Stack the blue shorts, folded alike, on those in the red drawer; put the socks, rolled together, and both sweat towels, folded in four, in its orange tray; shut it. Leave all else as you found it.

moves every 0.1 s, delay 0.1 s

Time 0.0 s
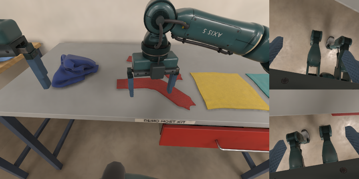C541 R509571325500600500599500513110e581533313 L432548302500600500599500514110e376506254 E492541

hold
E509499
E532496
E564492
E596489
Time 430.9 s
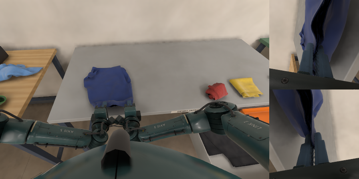C548 R489633348490534594496406533004e564587300 L456634346491534594503594466007e399576284 E494549

R499473512492500499500e506483512 L499473511492500499500
R499473512491500499500e506482512 L499472511492500500500
R499473511491500499500e504482511 L499472510492500500500
R499472511492500499500e503482511 L499471510492500499500
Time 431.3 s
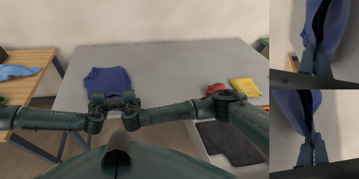C548 R489621353491546588495411546004e567580305 L456621350491546589504589455007e395566286 E494549

R499472511492501499500 L499472510491500499500
R499472510492501499500 L499473509492500499500e496474506
R499471510492500499500 L499471509493500499500e497474505
R500472510493500499500 L499471510493500500500
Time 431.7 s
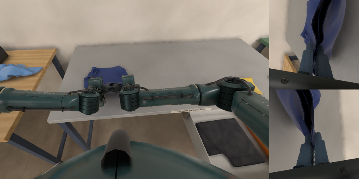C548 R488609358492556582494417556004e567572310 L456609355492556582506583444006e393554288 E494549

R499472510493500499500 L499471510493500500500
R499472510494500500500 L499471510494500500500
R499471510494500500500 L499471511494500500500
R500471510494500499500 L499471510494500499500
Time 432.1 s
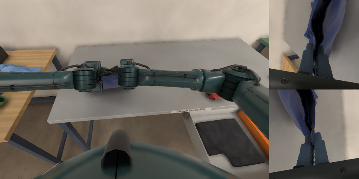C548 R488596363492564576493423564004e567564313 L455596359492564576506576436006e392546290 E494549

R499471510494500499500 L499471509494500499500
R499471509494500499500 L499470509494500500500
R499470508493500499500e496490504 L500470509494500500500e504478503
R500470507494500499500e494479506 L499471508494500500500
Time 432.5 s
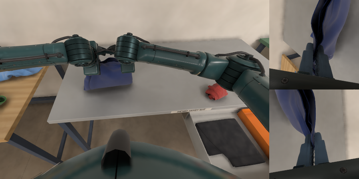C548 R487583367493572569492430571004e564558315 L455583363493571570507570429006e393537291 E494549

R500470507494501499500e495474506 L499470507494500500500
R499470506494501500500e492477505 L499469505494500499500
R499470505495500500500 L500469505495500499500
R500469504496500499500 L500470504496500500500
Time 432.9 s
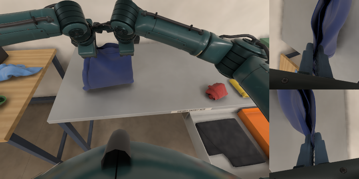C548 R487569369494577563492437577004e561547318 L454569366494578563508563423006e395529292 E494549

R500469504496500499500 L500469504496500500500
R499470504496500500500 L500469504496500500500
R500470504496500500500 L499469504496500500500
R500469503496500499500 L500469504496500500500
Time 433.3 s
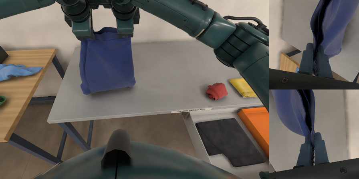C548 R487554371494582557491442581004e557539318 L454554368494582557508557418006e398523293 E494549

R500468503496500499500 L500468503496500500500
R500468502496500500500 L500468502496500500500e510483501
R500468502496500500500 L499468502496500500500e510482500
R500469501496500499500 L500468501496500500500e512483500
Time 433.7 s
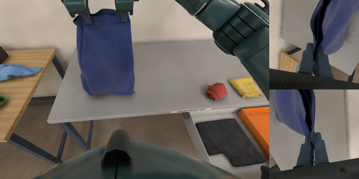C548 R487542372495585552491447584004e551529318 L454542369495585552508553415006e403516293 E494549

R500471501497500499500 L500471501497500500500e512485500
R500482500 L500482501
R500494500 L500494500
L500499500500500500500
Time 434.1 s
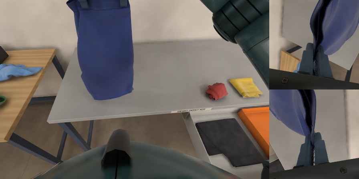C548 R487533373495586550490450586004e548523317 L454534369495587550508550414006e406511294 E494549

R500500500499500500500
hold
hold
hold
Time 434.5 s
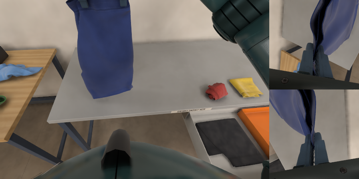C548 R487533373495587549490450586004e548523317 L454533369495587550508550414006e406511293 E494549

L500500500 E502494
E509473
E517448
E522434
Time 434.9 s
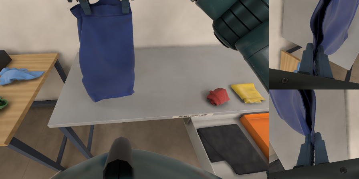C543 R491535372497587550493450586004e551525314 L459536370497587550506550414006e408513295 E496543

E519442
hold
hold
hold
